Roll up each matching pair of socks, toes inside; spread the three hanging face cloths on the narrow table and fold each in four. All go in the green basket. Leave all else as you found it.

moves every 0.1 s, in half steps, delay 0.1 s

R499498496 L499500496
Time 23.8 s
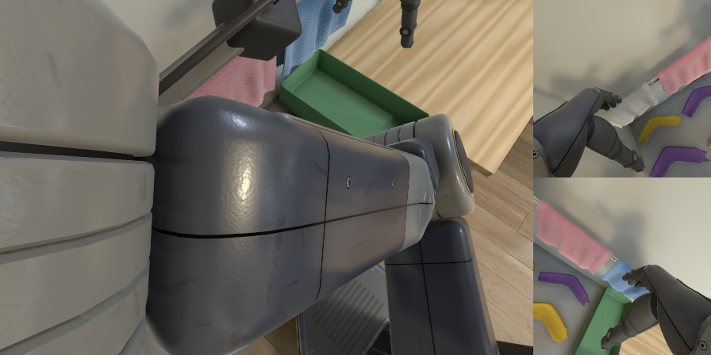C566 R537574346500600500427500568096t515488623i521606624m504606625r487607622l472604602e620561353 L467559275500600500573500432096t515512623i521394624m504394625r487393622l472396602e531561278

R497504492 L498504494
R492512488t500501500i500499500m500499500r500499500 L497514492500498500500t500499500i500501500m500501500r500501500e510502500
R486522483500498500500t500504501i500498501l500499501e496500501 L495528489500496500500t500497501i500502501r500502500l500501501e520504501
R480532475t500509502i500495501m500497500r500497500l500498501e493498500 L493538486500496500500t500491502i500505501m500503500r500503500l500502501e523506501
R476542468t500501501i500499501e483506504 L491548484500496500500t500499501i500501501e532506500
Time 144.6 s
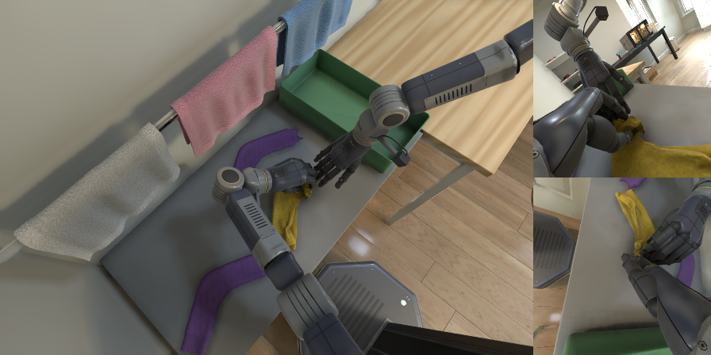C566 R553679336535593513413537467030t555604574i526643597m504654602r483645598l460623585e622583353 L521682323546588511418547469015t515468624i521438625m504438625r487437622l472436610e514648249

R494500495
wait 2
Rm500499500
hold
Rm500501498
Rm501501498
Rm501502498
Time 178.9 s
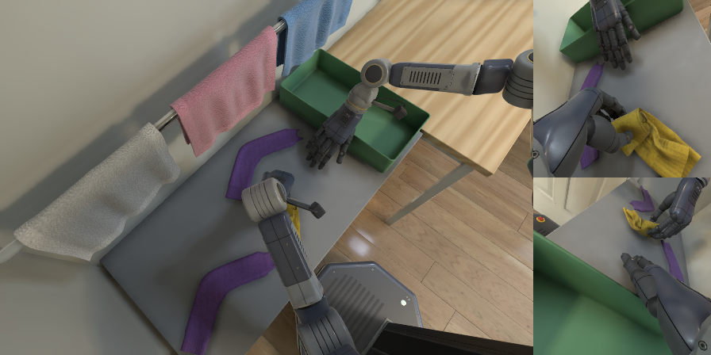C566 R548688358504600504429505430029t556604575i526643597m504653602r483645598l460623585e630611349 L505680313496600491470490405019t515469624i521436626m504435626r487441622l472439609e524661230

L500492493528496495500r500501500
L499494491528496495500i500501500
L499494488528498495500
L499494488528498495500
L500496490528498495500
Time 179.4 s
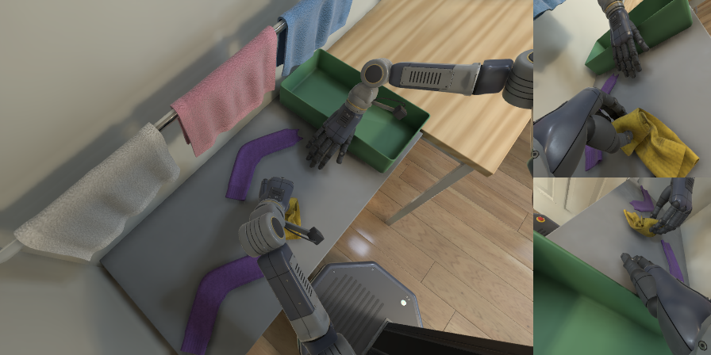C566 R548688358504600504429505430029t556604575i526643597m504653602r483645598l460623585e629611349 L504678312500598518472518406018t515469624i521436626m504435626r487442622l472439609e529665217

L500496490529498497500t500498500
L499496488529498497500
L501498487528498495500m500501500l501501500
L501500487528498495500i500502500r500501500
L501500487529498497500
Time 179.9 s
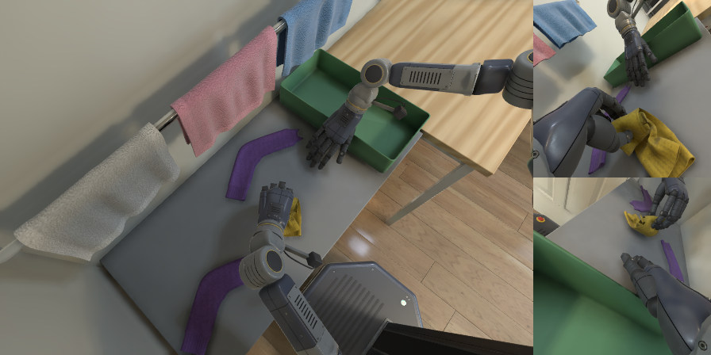C566 R548688358504600504429505430029t556604575i526643597m504653602r483645598l460623585e629611349 L505677310503589545475544414017t515468625i521436626m504436626r487442622l472440609e535667204

L501500487529498497500m500501500l500501500
L501500487529498497500t500498499r500501500
L501500487529498497500m500501499
L501500487527498496500
L501500487522498497500t500498500i500502499
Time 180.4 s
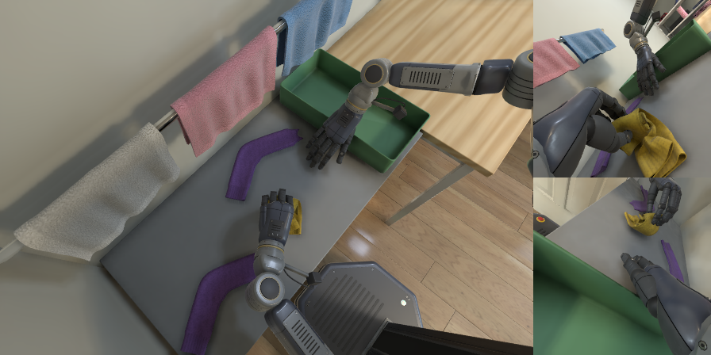C566 R548688358504600504429505430029t556604575i526643596m504653602r483645598l460623585e629611349 L505677308504574568478567429016t515468624i521437626m504437625r487443622l473441609e540666194

L500502490516498499500m500501500
L500500493511498498500
L501498497504500499500
hold
hold
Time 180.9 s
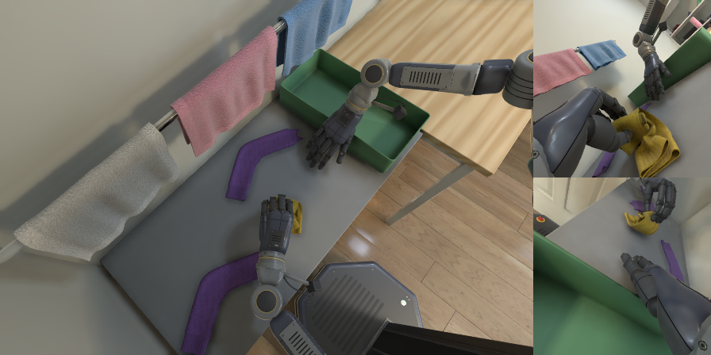C566 R548688358504600504429505430029t556604575i526643596m504653602r483645598l460623585e629611349 L505677307503566575480574436015t515468625i521438625m504437625r487443622l473441609e542665192

L501500494502500499500
L502500492
L504502488503500501500
L505502487
L505504487504500499500
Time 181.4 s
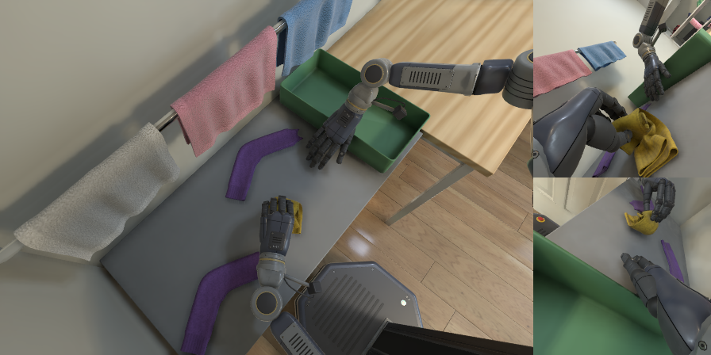C566 R548688358504600504429505430029t556604575i526643597m504653602r483645598l460623585e629611349 L506677305503565576480575437015t515468625i521438625m504437625r487443622l473441609e543665190

L504506485
L505506482
L506506484
L506506484
L506508484497500499500
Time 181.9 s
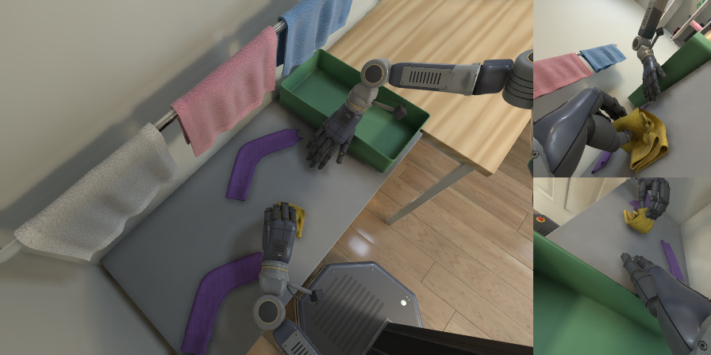C566 R548688358504600504429505430029t556604575i526643597m504653602r483645598l460623585e629611349 L507679302503564577480576438015t515468625i521438625m504437625r487443622l473441609e545664187

L504508488493500500500
L502506492489500502500
L503504493491500501500
L502504496493500500500
hold
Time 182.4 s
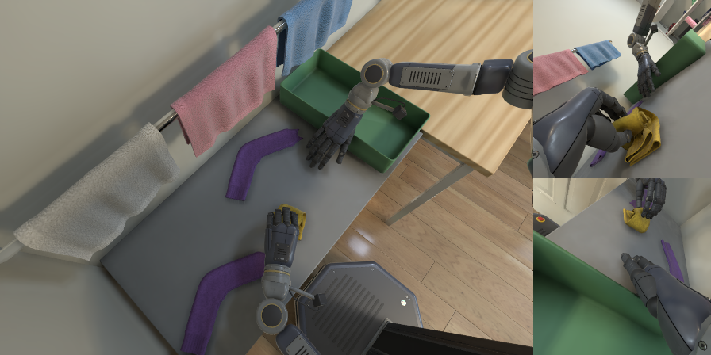C566 R548688358504600504429505430029t556604575i526643596m504653602r483645598l460623585e629611349 L508681300503569572480571433015t515468625i521438625m504437625r487443622l473441609e545664186

hold
hold
L499498496496500498500t500499500i499500500
L501498494489500495500t500501500i500499500m500499500r500496500l500496500
L501498494485498493500t500505500i500496500m500496500r500491500l500493500
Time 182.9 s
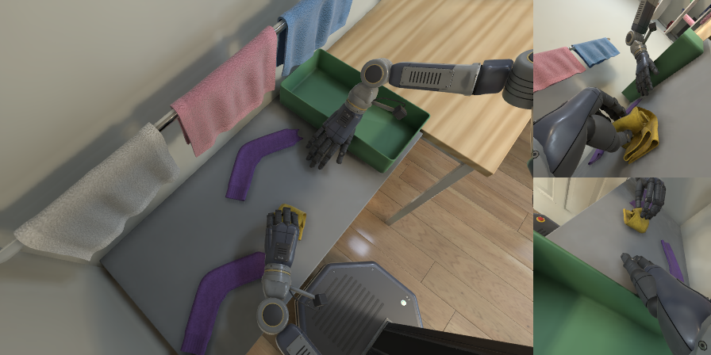C566 R548688358504600504429505430029t556604575i526643597m504653602r483645598l460623585e629611349 L508681299504572570481569430015t515468625i521438625m504437625r487443622l473441609e545664186

L498498494479498490500t500504500m500497500l500493500
L497496492475498488500t500507500i500494500m500495500r500492500l500492500
L497496492472498488500t500503500i500497500m500498500
L499496491473498492500t500504500i500496500m500496500r500495500l500494500
L500496493477498494500
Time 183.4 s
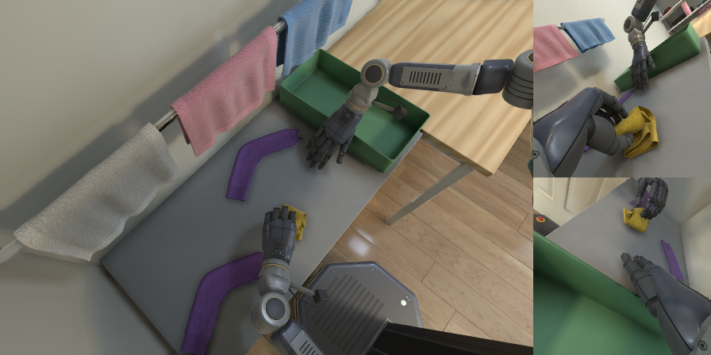C566 R548688358504600504429505430029t556604575i526643596m504653602r483645598l460623585e629611349 L508681297511585552488553416028t515475625i521432625m504432625r487432622l472430609e543665190

L500498493479500497500t500505500i500496500m500495500r500495500l500495500
L499496491482500502500t500503500m500497500r500497500l500497500
L500496490484500501500t500505500i500495500m500495500r500495500l500495500
L500496490484502501500t500503500i500497500m500497500r500498500l500497500
L499496491483502504500t501505500i500495500m500495500r500495500l500495500
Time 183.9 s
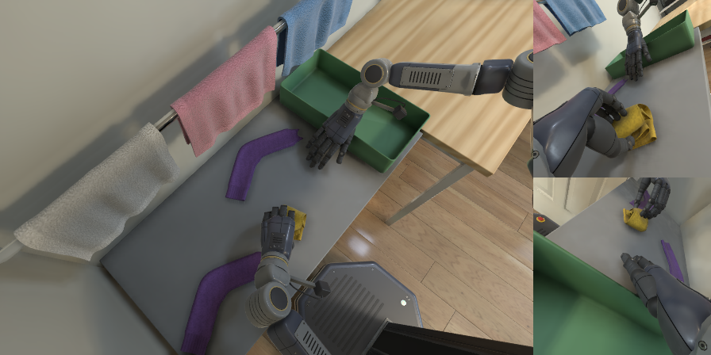C566 R548688358504600504429505430029t556604575i526643597m504653602r483645598l460623585e629611349 L508681295511593536489537408039t514480625i521426625m504426625r487425622l472423610e540666195

L499494491483500504500t501503500i500498500m500497500r500498500l500498500
R501498497 L500494490482500502500t500505500i500496500m500495500r500495500l500495500
R501494497500502500500 L500494490481502501500t500503500m500497500r500497500l500497500
R499486496500504500500e502486503 L499494488479502502500t500505500i500495500m500496500r500495500l500495500
R498476494500506500500 L498494487479502505500i500497500
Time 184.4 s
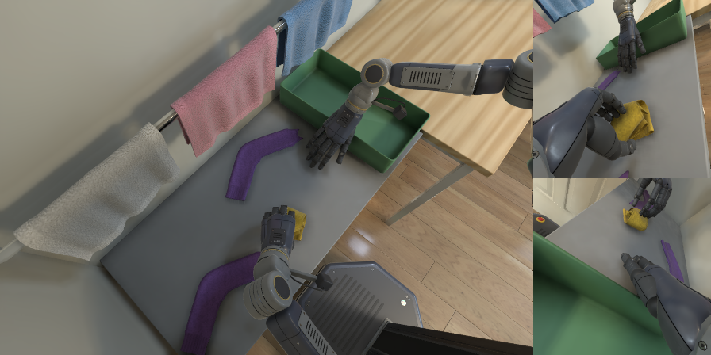C566 R548688357504600504428505431029t556604575i526643597m504653602r483645598l460623585e630610349 L507680292509598519488520403050t515486625i521421625m504420625r487420622l472418610e537667201

R497470495500508500500 L499492488479502505500t500505500i500496500m500496500r500496500l500496500
R494466492502510499500 L502488492479502502500i500497500
R492462488502520499500 L502480496484498501500t500503500i500497500m500497500r500497500l500497500
R488458486502528499500 L502472499487494502500t500503500i500497500m500497500r500497500l501498499
R486458483502530499500e513462501 L503466498487494502500
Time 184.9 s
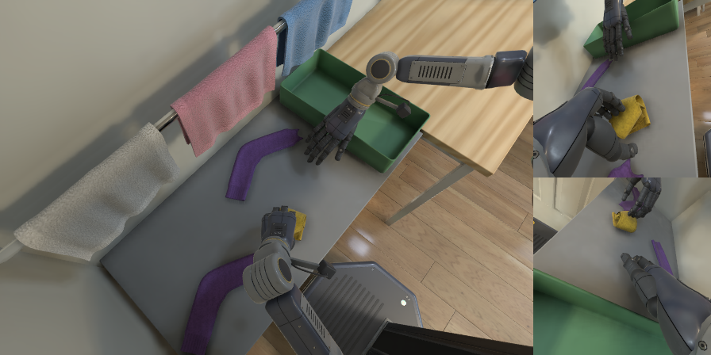C566 R547679356505600504420506441029t556604575i526643597m504653602r483645598l460623585e634604349 L507676289507600501488502401061t515491625i521415626m504415625r487415622l472412609e533666210

R486460480502530499500e508460502 L502464499489494502500t500503500i500497500m500497500r500497500l500498499
R486466480500532500500e506462501 L493466497494488502500l499496499
R488472482499532498500 L482470495498482504500t500503500i500497500m500497500r500497500l499494498
R489474483501532497500 L468472488499480506500
R488474482501534497500 L454470486501480504500t500503500i500497500m500497500r500497500l500496499
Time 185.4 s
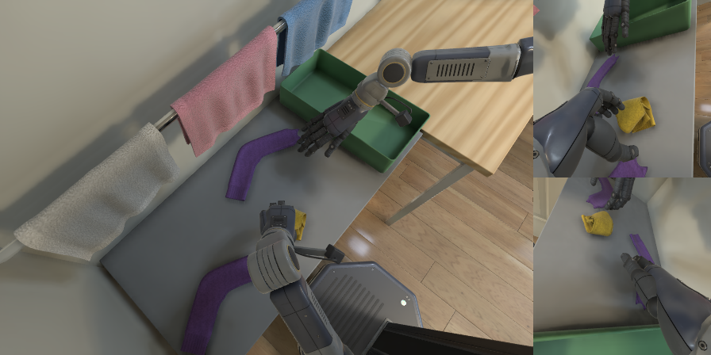C566 R543669351508600502405508471029t556604575i526643596m504653602r483645598l460623585e636592349 L503667288504600495502494400069t515495625i521411626m504411625r487411622l473411609e529665217

R489478481501534497500 L445474484501480504500
R488480482501534497500e481440504 L442478482501480504500t500503500i500498500m500498500r500498500l499496499e489496527
R485482479501534497500e472438502 L443486481501480504500l500498499e492496520
R484484477501534497500e473456504 L446490481501478504500m500499500
R484486477499534498500e476480504 L446496478501474504500
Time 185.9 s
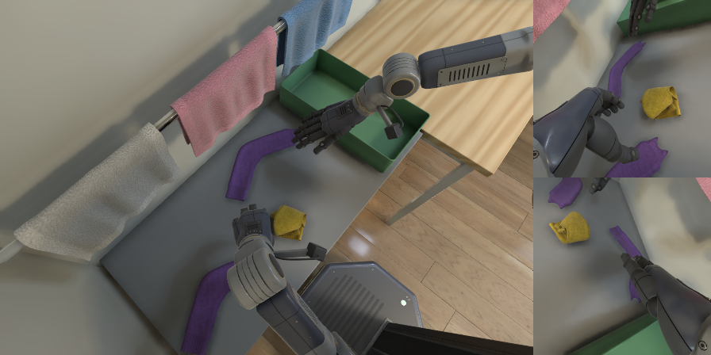C566 R540664346511599500401511500029t556604575i526643596m504653602r483645598l460623585e630577350 L489662284502600495520495402075t515498625i521409626m504409625r487408622l473408608e527664222

R484488477498534497500e480498506 L449498479502470503500
R483488475499534496500e480508509 L449500479503470501500
R480488475499534496500 L448500477503470501500
R478490474498534497500 L448502477502468503500
R479492473498532497500 L450502476502470503500
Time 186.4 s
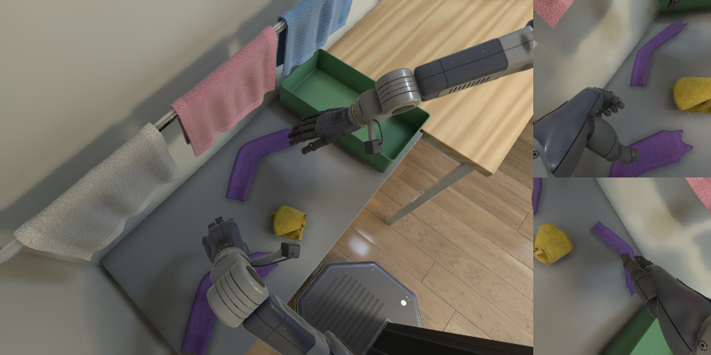C566 R535661340513599495406514531029t556604575i526643596m504653602r483645598l460623585e623577352 L475662279501600498547498412075t515499625i521409626m504408625r487408622l473409609e526664222

R481494476501530497500 L453502477504472502500
R484496480501526497500 L459502479503476501500
R488496482499520498500 L470504484501482502500
R493498486499514498500 L479502487501488502500
L490500492
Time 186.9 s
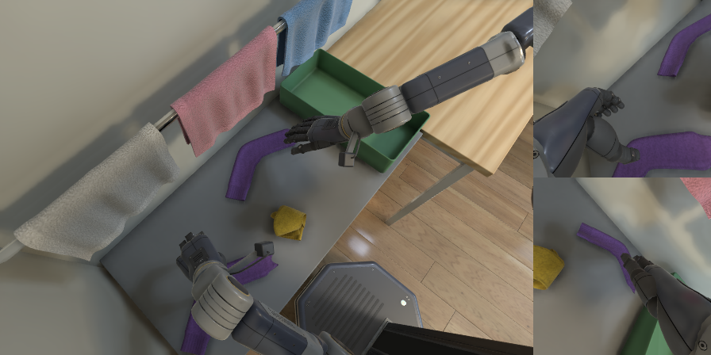C566 R530660334514599491417517553029t556604575i526643596m504653602r483645598l460623585e614578354 L464663274500600500565500424075t515499625i521409626m504408625r487408622l473409609e525664221

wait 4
L502500499
hold
hold
Ri500500501
Rt510494502i499496505m500498502
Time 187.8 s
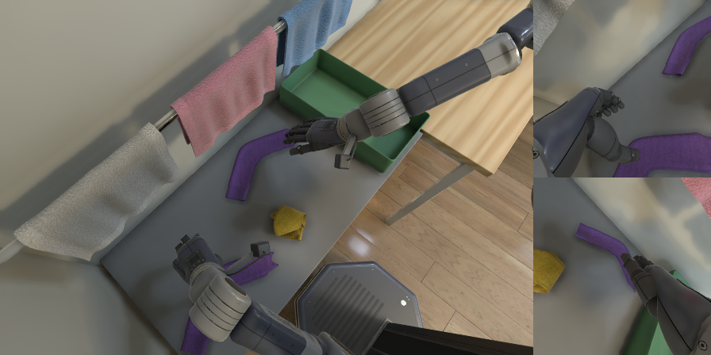C566 R530660334514599491417517554030t556604575i526644596m504653602r483645598l460623585e614578354 L463663273500600500566500425075t515499625i521409626m504408625r487408622l473409609e525664221

Rt522472517i497485515m500488511r501495505l501499501
Rt516442536i496476521m500475518r503482515l503498504
Rt485417546i496469521m500468518r503478517l507491510
Rt440409533m500471512r503476515l510483516
Rt443439515i498486507m500480506r502484508l508488511
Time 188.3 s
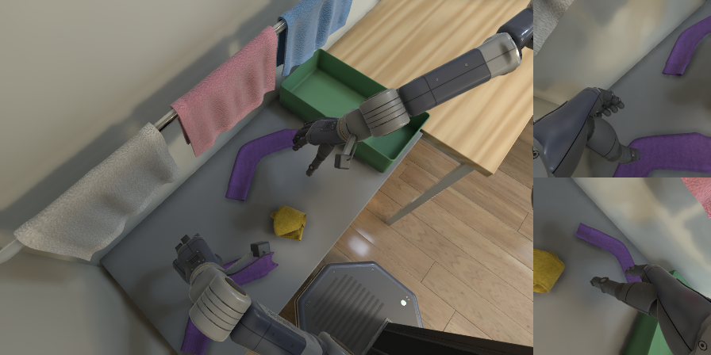C566 R530660334514599491417517554090t540508626i522609623m504616624r486619617l469610598e614578354 L463663273500600500566500425075t515499625i521409626m504408625r487408622l473409609e525664221

Rt466467500m500487502r502485506
R499498498t488488497r501490503l502496503
R499498498500502500500t495496499i500498501
R498500494499506498500e486496500
R495500489499510498500m500498501r500498500l500499500
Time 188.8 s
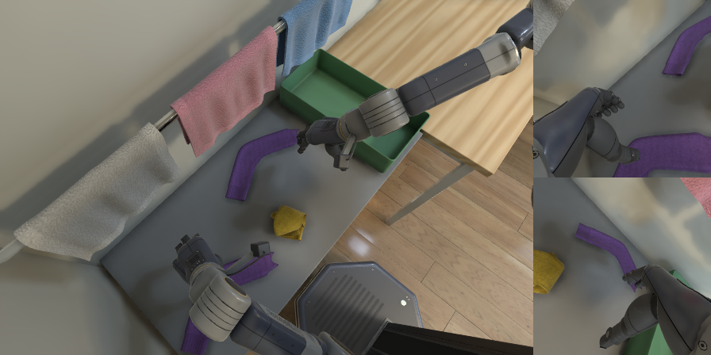C566 R530660334515598490419518555096t516488623i521605624m504607625r487607621l472604602e612578354 L463663273500600500566500425075t515499625i521409626m504408625r487408622l473409609e525664221

R490498485497516499500t499501500i500499500
R484498480496522498500t500502501i500498501r500497500l500499501
R481500476495526496500t500507502i500496501m500497500
R480502475495530496500t500503501i500497501m500497500r500497500l500498501
R480502475495532496500t500506501i500497501m499500500l500498501e442504496
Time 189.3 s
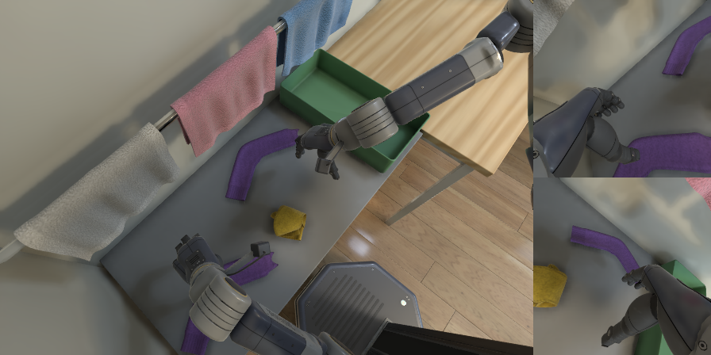C566 R526660328514598483433522571094t515493625i521601625m505603625r488603621l472602603e602580354 L463663273500600500566500425075t515499625i521409626m504408625r487408622l473409609e525664221

R479500473495532496500t500501500i500498500m499497500r500497500l501500500
R479500473497532495500t500501500m500499500l500499501
R479502473497530495500t500505501i500497500m500497500r500497500l500497502
R480504475495530496500t500499500i500501500m501500500l500497501
R480504475494530499500t500503500i500499500m500499500r500498500l500497501
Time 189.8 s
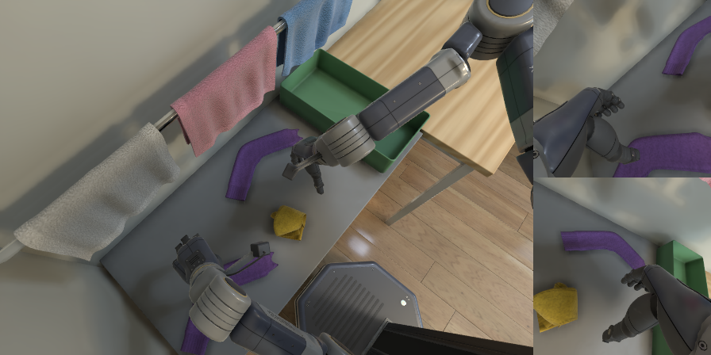C566 R519661320511596474461529588088t515496625i521599626m504601626r488599621l472598606e588582352 L463663273500600500566500425075t515499625i521409626m504408625r487408622l473409609e525664221

R480504475494532502500t500499499m500497500
R480506475494532502500t499500500i500499500m500499500r500498500e464512490
R480508475494530502500t500505501i500497501m500498500e467512491
R481508476492530503500t500499500i500501500m500501500r500498501l500502499e473518492
R481510476492530503500t500503500i500499500m500499500e476518493
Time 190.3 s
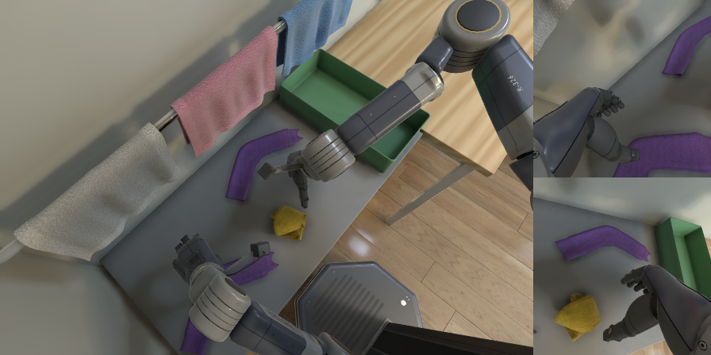C566 R513663314501594466486534593083t515499626i521596626m504599625r488597621l473594607e579586350 L463663273500600500566500425075t515499625i521409626m504408625r487408622l473409609e525664221

R483512475492530503500t500498499i500500499m500497500r500498500l499501500e474518491
R482514474492532503500t500501499i500498499m500495500
R480514475493532505500t500501499i500497499r500498500
R484514477495528503500t500501500i500499500m500499500
R488512482497522502500t500507501i500496501m500498500r500499500
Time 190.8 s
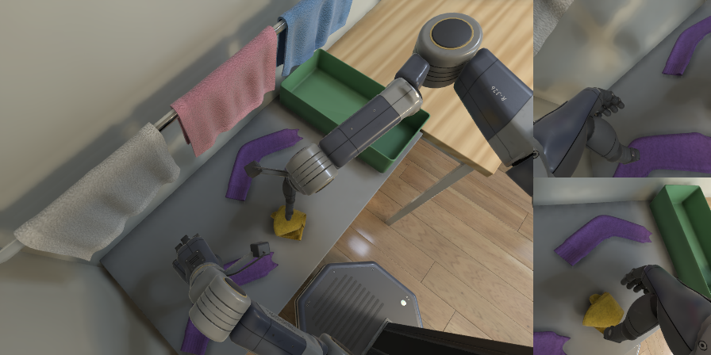C566 R507668307487591462514540591080t515500625i521594625m504595625r488594622l472595607e571592347 L463663273500600500566500425075t515499625i521409626m504408625r487408622l473409609e525663221

R490508485496518501500t500502500i500498500m500499500
R493504490497512502500t500506500i500495500m500498500
R498502494498506501500t500509500i500495500m500498500
Rt500497500i500502500m500499500
hold
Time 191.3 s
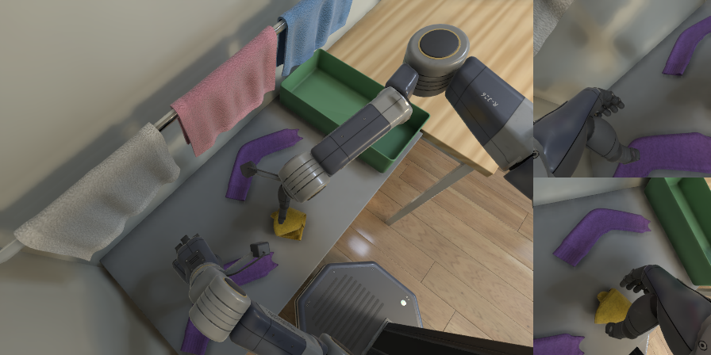C566 R506669305484591461521542588070t515506625i521590626m504592625r488594621l472595607e569595345 L463663273500600500566500425075t515499625i521409626m504408625r487408622l473409609e525663221

hold
Rt500497499
hold
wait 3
R507504500498502501500r500499500l501499500
R512512499497504502500t500502500e507506503
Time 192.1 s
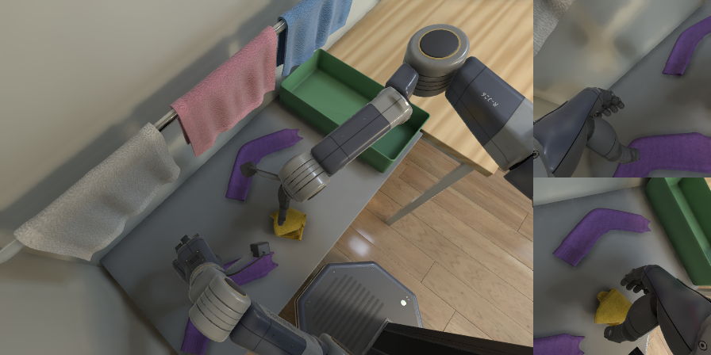C566 R506669305484590461521542588077t515501624i521593626m504592625r488594621l472595607e570595346 L463663273500600500566500425075t515499625i521409626m504408625r487408622l473409609e525663221

R516520499497506502500t500501500i500499500m500499500l500499500e511510505
R516524499494508502500t500502500i500498500r500498500l500499501e513516505
R515526497492508503500t500506501e516520506
R513528498492510503500t500502500i500498500m500498500r500498500e515524504
R508532497494508502500t500505500m500499500e512522504
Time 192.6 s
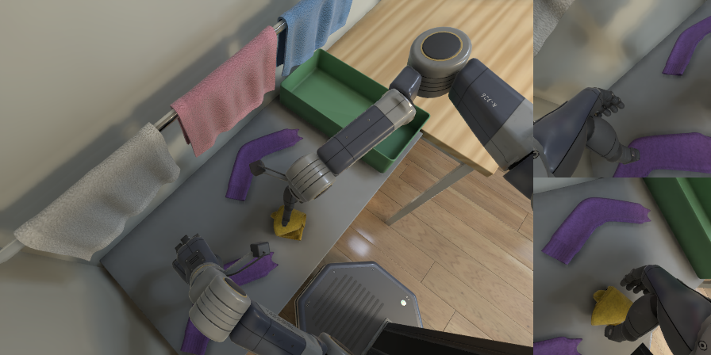C566 R509675305479588457526547584072t515505625i521591625m504591626r488591621l472593608e574599347 L463663273500600500566500425075t515499625i521409626m504408625r487408622l473409609e525664221

R505530497496506501500t499500500i500498500m500498500r500498500l500498501
R502522496497504502500t500504500i500498500
R501516497497504502500t500501500i500497500m500496500r500497500l500497501
R501510497t500504500i500499500m500499500
R502504496t500502500i501497500m500497500r500497500l500497500
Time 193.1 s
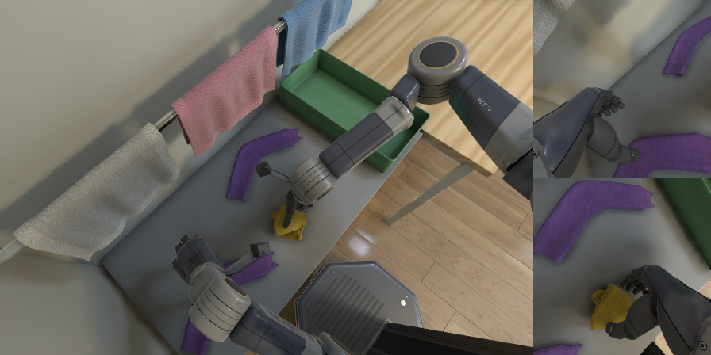C566 R510682304475585454530551580065t515508624i520588625m504588626r488588621l473589609e575604347 L463663273500600500566500425075t515499625i521409626m504408625r487408622l473409609e525664221

R501502494t500502500i500499500m500499500r500497500l500497500
R500502493t500507500i500496500m500497500r500495500l500495500
R498500494t500499500i500500499m500499500r500495500
R499500496t500504500i500497500m500498500r500496500l500497500
R499500496t500508499i500495500m500496499r500496500l500497500
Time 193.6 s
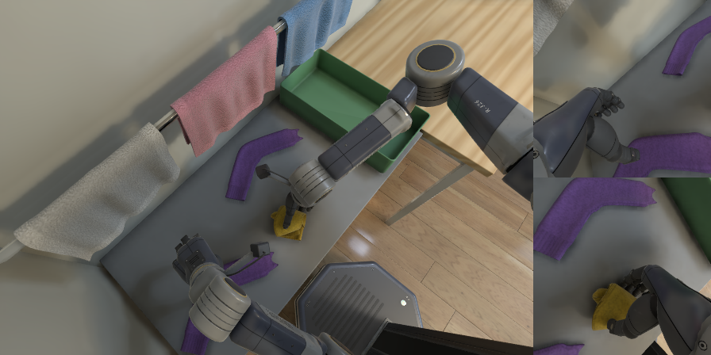C566 R509683303475586454530551581059t515512625i521585625m504586626r488582621l473583609e574604347 L463663273500600500566500425075t515499625i521409626m504408625r487408622l473409609e525664221

R501502494t501513498i500492500m500495499
R501502494t501512499i500492500m500495500r500496500l500497500
R499500496500498500500t500510499i500493500m500495500r500495500l500496500
R499500496t500507499i500494500m500494500r500494500l500495500
Rt500507499i500494499m500494499r500494500l500494500
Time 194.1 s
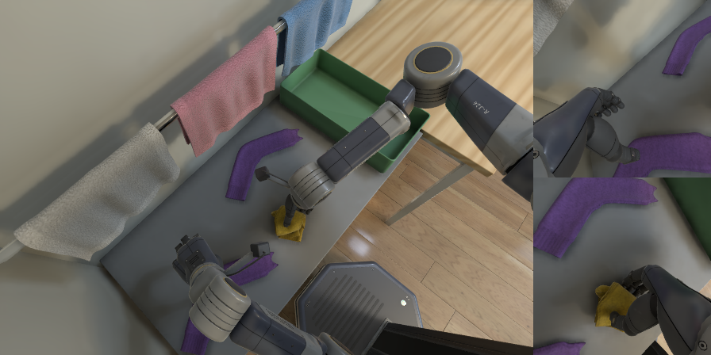C566 R509683302476586454529551581035t516526623i521575625m504579625r488576621l472579609e574605346 L463663273500600500566500425075t515499625i521409626m504408625r487408622l473409609e525664221

R502502496t500506499i500494499m500494499r500494500l500494500
R501502494500498500500t500505499i500495499l500495500
Rt500505499i500496500m500496500r499496500l500496500
Ri500496500m500497500l500497500
Rt500504500m500497501r500497500l500497500
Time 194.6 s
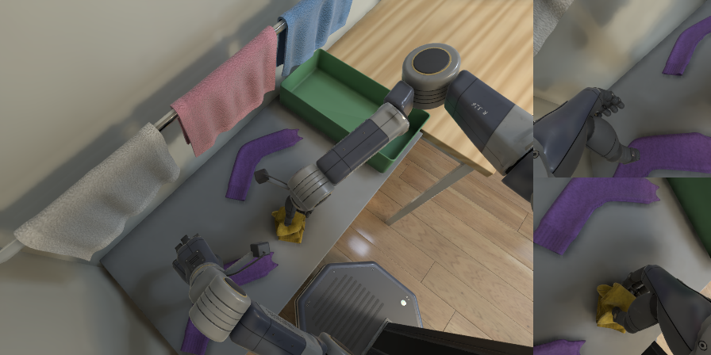C566 R509684301476586454528551581021t516533622i521568624m504571624r487569621l472571609e573605346 L463663273500600500566500425075t515499625i521409626m504408625r487408622l473409609e525664221

Rt500504499i500496499m500497500r500497500l500497500
R502500499t500504499m500497500r500497500l500497500
Rt500505499i500496499m500496499r500497500l500497500
hold
Rr500498500
R500500500t500505499i500496500r500498500l500499500
Rm500498500l500499500
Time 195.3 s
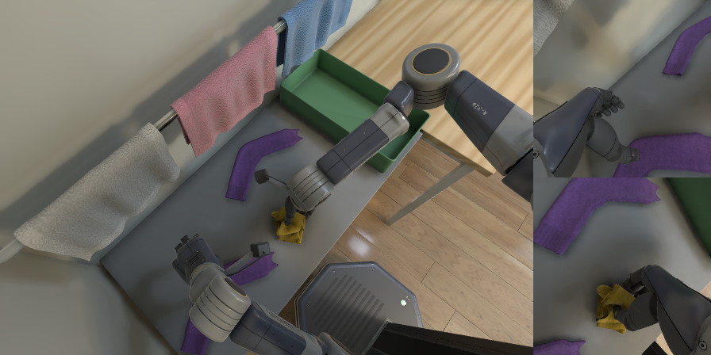C566 R509684301476586454528551581014t516536622i521565624m504566624r487564622l472566609e573605346 L463663273500600500566500425075t515499625i521409626m504408625r487408622l473409609e525664221

Rr500498500l500498500
Rm500498500
Rt500503499r500498500l500498500
Rt500501500i500498500
Rt500499500i500499500
Rt500498501m500500501
Ri500499500r500499500
Rt499499500i500501500
Ri500499500r500499500l501499500
Ri500499500r500499500
R502494499t500500501i500499500
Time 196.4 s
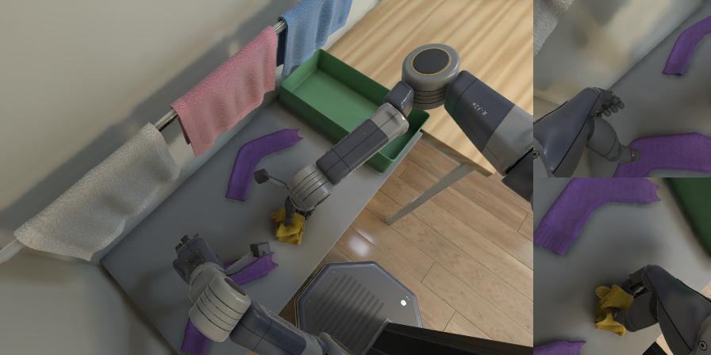C566 R509684301476586454528551581019t515531624i521564625m504565625r487560622l473562609e573605346 L463663273500600500566500425075t515499625i521409626m504408625r487408622l473409609e525664221

R502486499500498500500
R501478502498498501500
R502470503498498501500m500499500r500499500l500499500e507482507
R503464505498498501500i500499500e511478509
R506458508497496502500r500498500e517478510
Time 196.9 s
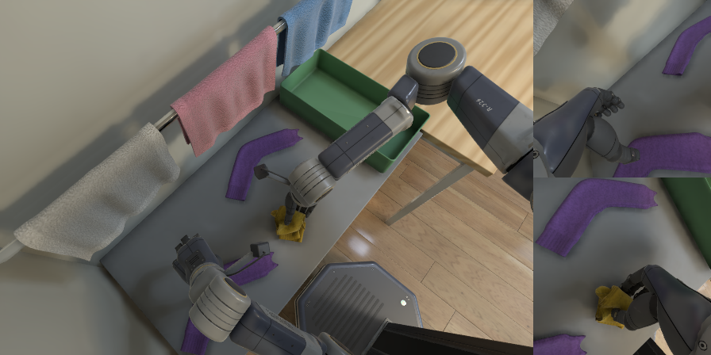C566 R509677302477585453527553581019t515531625i521565625m504565625r487560622l473561609e575601348 L463663273500600500566500425075t515499625i521409626m504408625r487408622l473409609e525664221

R511458509496494501500e520476511
R513458513497492499500t500502500m500499500l500499500
R520458518500488500500i500499500
R530456526500484500500
R539456536500482500500t500502499i500498500m500499500r500499500
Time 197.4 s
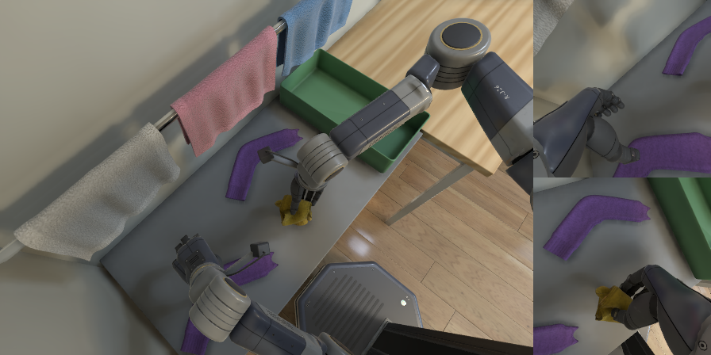C566 R514665307481584449519554582018t515531625i521564626m504564626r487559622l473560609e583595351 L463663273500600500566500425075t515499625i521409626m504408625r487408622l473409609e525664221

R549456544498482501500m500498500l500499500
R555458549500482500500t500502499e581470515
R559460551500482500500e584470510
R561466553500482500500e585478505
R559470551500482500500e581482498
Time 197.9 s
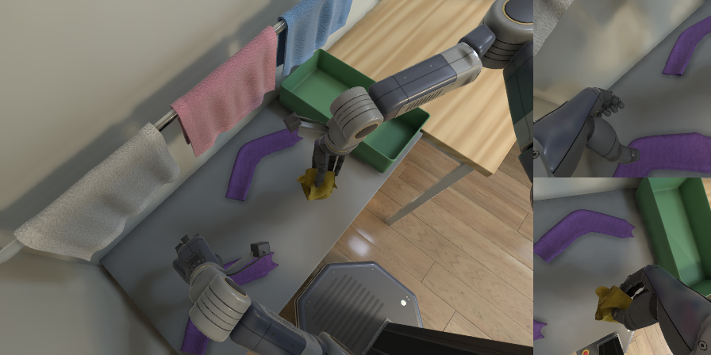C566 R529654321490584446504554584016t516532624i521563626m504563626r487558622l473559609e606588355 L463663273500600500566500425075t515499625i521409626m504408625r487408622l473409609e525664221

R558478550500482500500 L502500499
R556486547500482500500
R556490547502482499500
R558492545501482497500e568496485
R558492545500482500500e560494481
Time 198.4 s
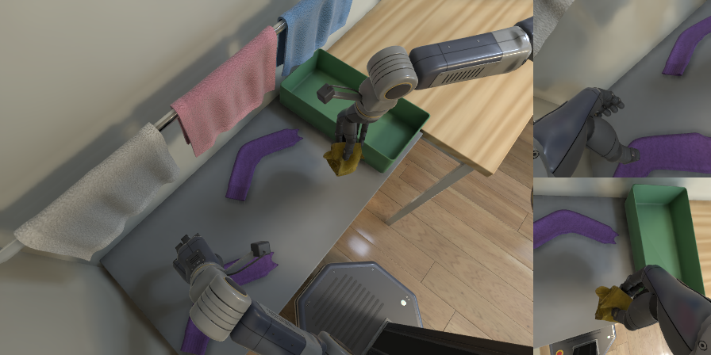C566 R545650336500584445490554583016t516532624i521563626m504563626r487558622l473559609e626586352 L463663273500600500566500425075t515499625i521409626m504408625r487408622l473409609e525664222

R559492547500482500500e560496478
R560494546500482500500e559504477
R559496544500482500500e554502476
R558496545502482499500
R557496544502482499500
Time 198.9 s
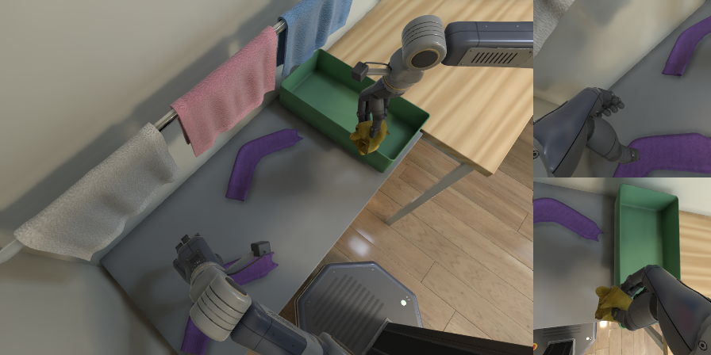C566 R563649351510584446474554580016t516532624i521563626m504563626r487558622l473559609e642586346 L463663273500600500566500425075t515499625i521409626m504408625r487408622l473409609e525664221

R554498540500482500500
R553504539500482500500
R549508537500482500500e525506483
R546512536502480499500e521506485
R541514532502482499500e518510488
